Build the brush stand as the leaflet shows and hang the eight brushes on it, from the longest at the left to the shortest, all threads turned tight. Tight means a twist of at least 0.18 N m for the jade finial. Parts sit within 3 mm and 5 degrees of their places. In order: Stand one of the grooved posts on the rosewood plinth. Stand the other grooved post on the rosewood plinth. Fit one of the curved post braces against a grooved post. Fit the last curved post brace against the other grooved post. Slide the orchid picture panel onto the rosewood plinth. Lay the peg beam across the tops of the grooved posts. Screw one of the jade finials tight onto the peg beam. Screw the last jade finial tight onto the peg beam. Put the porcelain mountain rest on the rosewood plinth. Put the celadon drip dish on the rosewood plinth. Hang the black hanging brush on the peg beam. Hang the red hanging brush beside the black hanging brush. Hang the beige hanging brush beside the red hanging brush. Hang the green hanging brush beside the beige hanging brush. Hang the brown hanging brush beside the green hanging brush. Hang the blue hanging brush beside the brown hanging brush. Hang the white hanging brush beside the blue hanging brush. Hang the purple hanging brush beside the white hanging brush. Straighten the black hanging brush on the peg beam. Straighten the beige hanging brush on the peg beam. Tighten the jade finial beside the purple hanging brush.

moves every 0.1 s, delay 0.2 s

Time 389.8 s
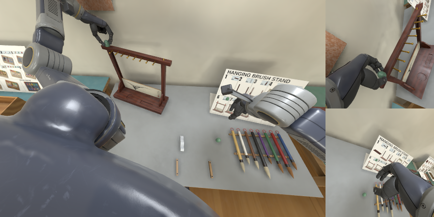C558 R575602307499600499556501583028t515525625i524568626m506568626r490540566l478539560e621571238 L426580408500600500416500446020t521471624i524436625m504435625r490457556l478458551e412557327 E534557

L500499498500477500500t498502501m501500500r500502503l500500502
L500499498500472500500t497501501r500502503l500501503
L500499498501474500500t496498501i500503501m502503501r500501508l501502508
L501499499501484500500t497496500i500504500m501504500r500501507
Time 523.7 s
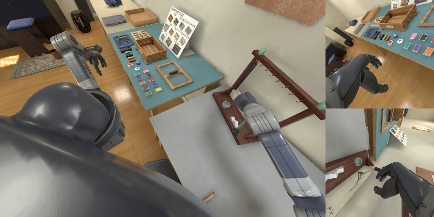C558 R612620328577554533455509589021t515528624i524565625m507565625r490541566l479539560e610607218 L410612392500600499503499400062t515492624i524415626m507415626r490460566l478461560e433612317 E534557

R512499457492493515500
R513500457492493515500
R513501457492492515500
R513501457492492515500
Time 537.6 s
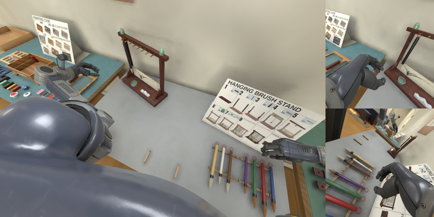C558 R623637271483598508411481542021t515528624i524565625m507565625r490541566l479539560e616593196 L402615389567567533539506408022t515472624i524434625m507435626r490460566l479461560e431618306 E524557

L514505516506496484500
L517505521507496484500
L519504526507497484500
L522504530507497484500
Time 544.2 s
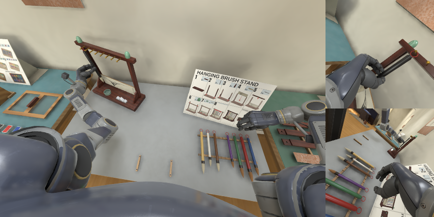C558 R604637308481598502402481511021t515528624i524565625m507565625r490541566l479539560e622593234 L380619401555503584584501445011t515468624i524441625m506442625r490459558l478459552e433620294 E505557

hold
hold
hold
hold
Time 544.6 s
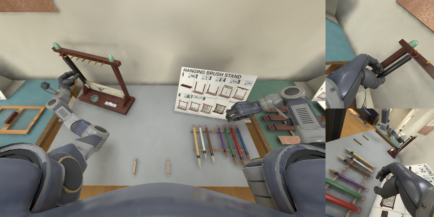C558 R597637317481598500402481503021t515528624i524565625m507565625r490541566l479539560e621593245 L366619390547503588588501453011t515468624i524441625m506442625r490459558l478459552e428620287 E500557

Lt500494499i500503500m500503499r500499499
Lt500498500i500501500m500501500r500499500
Lt500501500i500499500m500499500r500501500
Lt500502500i500498500m500498500r500501500
Lt500503500i500496500m500497500
Lt500504500i500496500m500496500
Lt500502500m500495500r500500502l500501502
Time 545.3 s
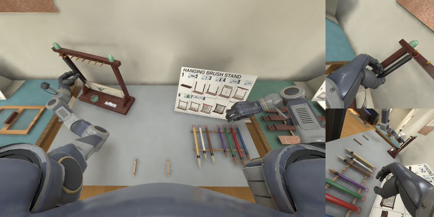C558 R597637317481598500402481503021t515528624i524565625m507565625r490541566l479539560e621593245 L366619390547503588588501453014t515470625i524440625m506440626r490459558l478459552e428620287 E500557

Li500498500l500501504
Lt500499500r500501506l500501503
Li500499500
R501500498 Lr500500504l500500502
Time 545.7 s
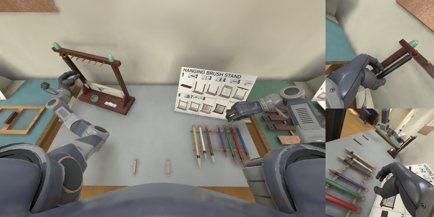C558 R597637317481598500402481503021t515528624i524565625m507565625r490541566l479539560e621593245 L366619390547503588588501453022t515473625i524436625m506435626r490459559l478460554e428620287 E500557

R506506489 L498499495r500500502
R511513479 L495499490r500500502
R516518471 L492499484l501500502
R520521466e496505476 L490498480
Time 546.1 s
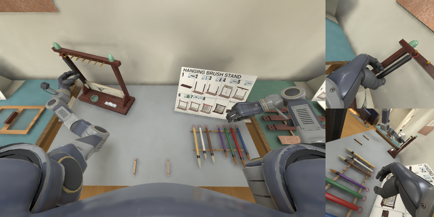C558 R598638315481598500402481503021t515528624i524565625m507565625r490541566l479539560e621594243 L365619389547503588588501453022t515472625i524435625m506435626r490460565l478460557e428620287 E500557

R522523464500499500500e495504476 L488498476
R521522464e494504479 L488499475l500501501
R518519469e495503483 L488499477
R514515476e496502488 L490499480
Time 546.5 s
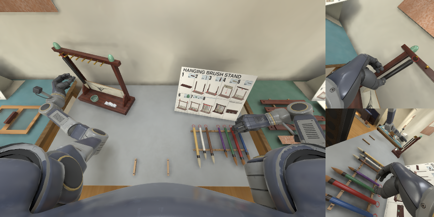C558 R606647301481598501402481502021t515528624i524565625m507565625r490541566l479539560e618596233 L361618381547503588588501453022t515472625i524435625m506435626r490460566l479460559e427622284 E500557

R507508486e498501494 L493499488
R502502495
hold
L500500499
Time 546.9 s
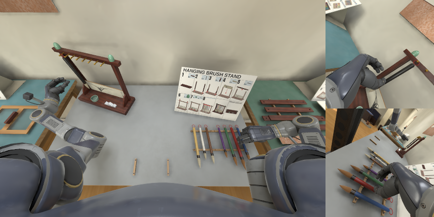C558 R612654291481598501402481502021t515528624i524565625m507565625r490541566l479539560e616598227 L357618374547503588588501453022t515472625i524435625m506435626r490460566l478461560e425622282 E500557

hold
hold
hold
R499499499
hold
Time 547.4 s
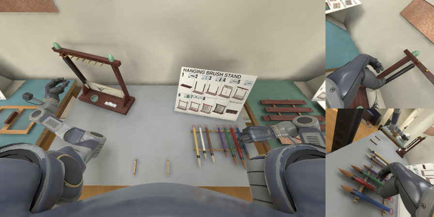C558 R612654291481598500402481502021t515528624i524565625m507565625r490541566l479539560e616598227 L357618374547503588588501453022t515472625i524435625m506435626r490460566l478461560e425623282 E500557

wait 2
R499506500
R499514500
R499518499
R499519499
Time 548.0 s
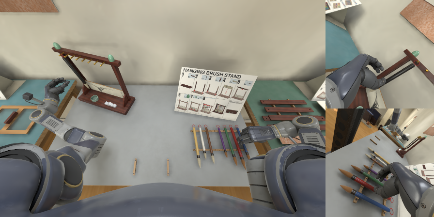C558 R612655291481598500402481502021t515528624i524565625m507565625r490541566l479539560e616598227 L357618374547503588588501453022t515472625i524435625m506435626r490460566l478461560e425623282 E500557

R499517499
R500514499
R500510499
R500507499t500504500i500496500m500496500
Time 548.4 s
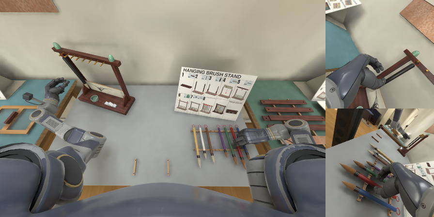C558 R612663291481598500402481502021t515528624i524565625m507565625r490541566l479539560e614602229 L357618374547503588588501453022t515472625i524435625m506435626r490460566l478461560e425623282 E500557

Rt500505500i500495500m500495500
Rt500505500i500495500m500495500
Rt500504500i500495500m500495500
Rt500499500m499500500
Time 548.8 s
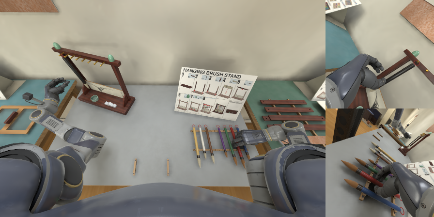C558 R612666291481598500402481502015t515531624i524562625m507562625r490541566l479539560e614602230 L357618374547503588588501453022t515472625i524435625m506435626r490460566l478461560e425623282 E500557

Rt500505499i499498499m499498499r500500499l500500499
Rt501508497i499498498m500497498r500500497l500500497
Ri499498499l501500497
Rt501508498i499496499m500496499r500500497
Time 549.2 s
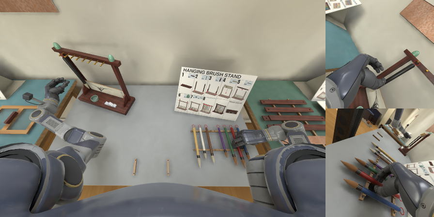C558 R612666291481598500402481502012t515532625i524559625m506560625r490541565l479539559e614602230 L357618374547503588588501453022t515472625i524435625m506435626r490460566l478461560e425623282 E500557

Rr500500497l501501498
Rl500500498
R500499500r499500497l500500498
R500494500e503495499
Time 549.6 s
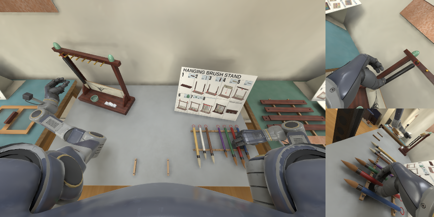C558 R612666291481598500402481502011t515533624i524560625m506560626r491540562l479539556e614602230 L357618374547503588588501453022t515472625i524435625m506435626r490460566l478461560e425623282 E500557

R500487499r500501498l500501498
R500478499
R499472499
R500472499r500501499
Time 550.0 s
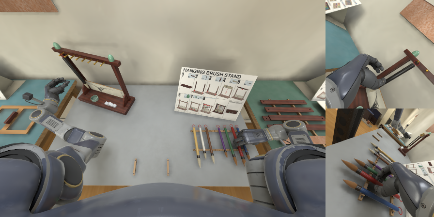C558 R612663291481598500402481502011t515533624i524560625m506559626r490541559l479540554e615601229 L357618374547503588588501453022t515472625i524435625m506435626r490460566l478461560e425623282 E500557

R500476499
R500486499500500501500e503494499
R500496499e502496500
hold
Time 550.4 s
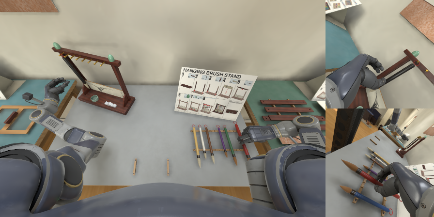C558 R612651291481598501402481502011t515533624i524560625m506559626r490542558l479540553e617597226 L357618374547503588588501453022t515472625i524435625m506435626r490460566l478461560e425622282 E500557

hold
hold
hold
R488495502 L505494491
R476491504 L512487482
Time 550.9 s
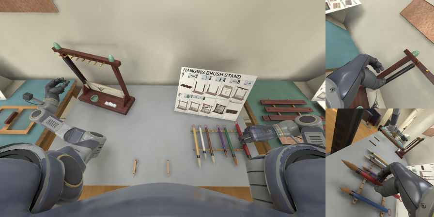C558 R612651291481598500402481502011t515533624i524560625m506559626r490542558l479540553e617597226 L357618374547503588588501453022t515472625i524435625m506435626r490460566l478461560e425623282 E500557

R467488506e496504495 L517482475
R461485507e496504496 L520479471
R457484508e496506498 L522477468
R455484508e497506501 L523477467
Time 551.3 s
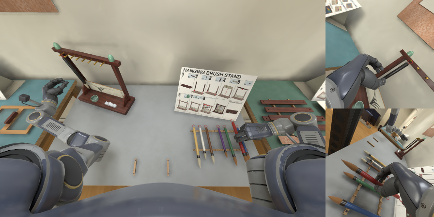C558 R601647293481598500402481502011t515533624i524560625m506559626r490542558l479540553e615599224 L362612365547504588588501453022t515472625i524435625m506435626r490460566l478461560e432628275 E500557

R456484508e498506504 L523477466
R458485508e498505507 L523476466
R464487507e499505508 L522477467
R473490505e500503507 L521478469
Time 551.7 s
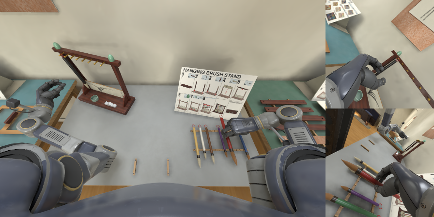C558 R584641297481598500402481502011t515533624i524560625m506559626r490542558l479540553e614601225 L371604353547504588588501453022t515472625i524435625m506435626r490460566l478461560e438632268 E500557

R485494502 L518482474
L514485479
L507492488
L501497495
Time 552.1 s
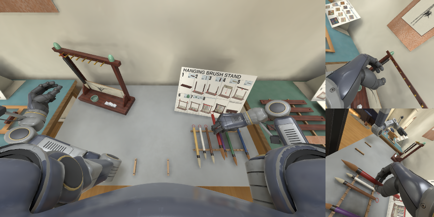C558 R572637300481598500402481502011t515533624i524560625m506559626r490542558l479540553e614602228 L380595340547504588588501453022t515472625i524435625m506435626r490460566l478461560e443634260 E500557

hold
Rt500507498i500497499l500501500
B500501501
B501507504
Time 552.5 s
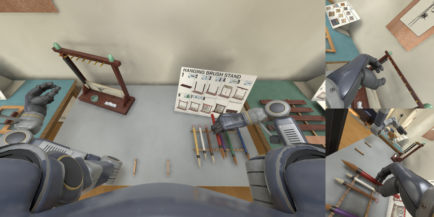C558 R572637300481598500402481502011t515533624i524560625m506559626r490542558l479540553e614602228 L382592337547503588588501453022t515472625i524435625m506435626r490460566l478461560e443635259 E500557

B502519512
L497501500 B503532520
B504544528
B505553533
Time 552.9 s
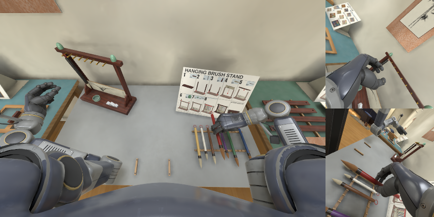C558 R571637300480598500402480502011t515533624i524560625m506559626r490542558l478541553e609602230 L381592337547504588588501453022t515472625i524435625m506435626r490460566l478461560e438635259 E500557

B506558537
R500499499 B506561539
B505561539
B504557536
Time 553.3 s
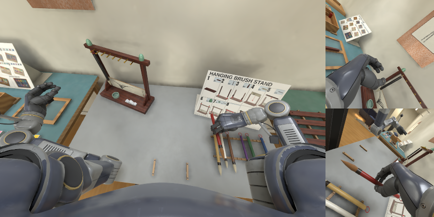C558 R572637300481598500402481502011t515533624i524560625m506559626r490542558l478541553e611602230 L382593337547503588588501453022t515472625i524435625m506435626r490460566l478461560e439635259 E500557

B504550532
B504541527
B503529519
B502516511
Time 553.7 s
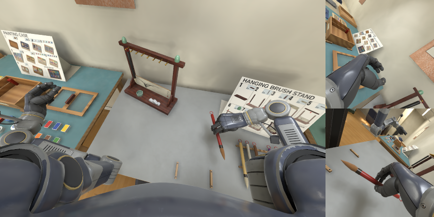C558 R572637300481598500402481502011t515533624i524560625m506559626r490542558l478541553e615602228 L382593337547503588588500453022t515472625i524435625m506435626r490460566l478461560e444635259 E500557

hold
hold
hold
L499500499500500500500
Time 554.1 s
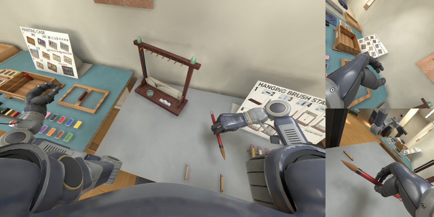C558 R573637300481598500402481502011t515533624i524560625m506559626r490542558l478541553e615602228 L383593337547503588588501453022t515472625i524435625m506435626r490460566l478461560e444635259 E500557

hold
hold
hold
hold
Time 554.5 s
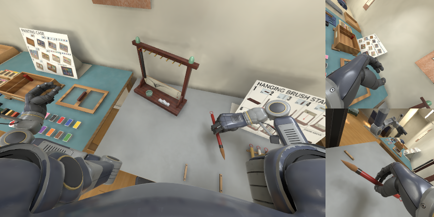C558 R572637300481598500402481502011t515533624i524560625m506559626r490542558l478541553e614602228 L382593337547503588588501453022t515472625i524435625m506435626r490460566l478461560e443635259 E500557

R490496505504501499500
R478492511509503497500
R469490516513504496500
R464488519515505495500
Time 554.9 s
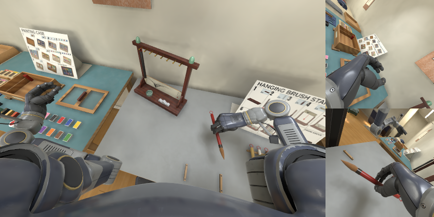C558 R570636301481598503402481502011t515533624i524560625m506559626r490542558l478541553e613603229 L382592337547503588588501453022t515472625i524435625m506435626r490460566l478461560e443635259 E500557

R461487521517505494500e496508511
R460487522517505494500e497508515
R459486522518506495500e494510520
R458486522518506495500
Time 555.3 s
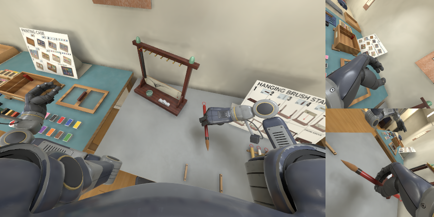C558 R556632311490596524401489506011t515533624i524560625m506559626r490542558l478541553e612607232 L382592337547503588588501453022t515472625i524435625m506435626r490460566l478461560e443635259 E500557

R458486521518505495500
R458485520518505494500
R458485520518506494500
R458485521518506495500
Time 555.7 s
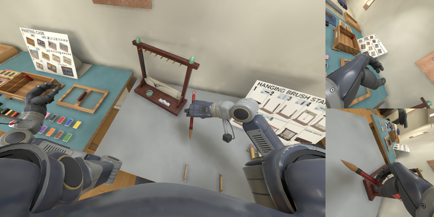C558 R536625323503586551401496512011t515533624i524560625m506559626r490542558l478541553e608613248 L382592337547503588588501453022t515472625i524435625m506435626r490460566l478461560e443635259 E500557

R459486522518505495500
R459488523518505494500
R459490525518506494500
R459491526518506494500t500508498m499495498
